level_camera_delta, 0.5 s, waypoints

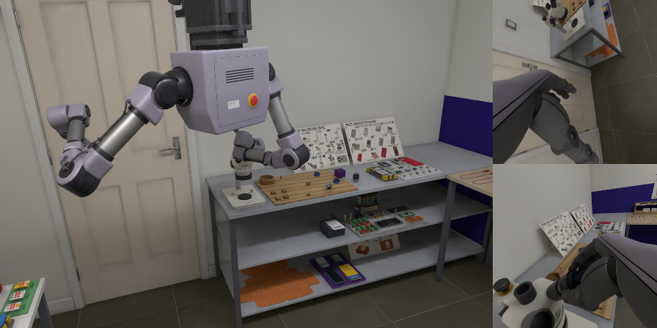R 6 548 1783, -23 70 67, 89 -12 43, 29, tips 15 24 125, 22 68 125, 5 69 125, -12 43 55, -28 40 51. L -659 427 1303, -42 90 6, -60 -23 -77, 96, tips 15 12 123, 26 -106 124, 5 -106 125, -16 -106 122, -40 -102 103. Base. Camera 1639, -2 33 94, 100 5 0

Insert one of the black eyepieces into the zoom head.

R498508510500500500486t503529491i499485496m500488496r500500500l500499500 L499500500500500500499t500500500i500499500m500500500r500500500l500500500 B500500500
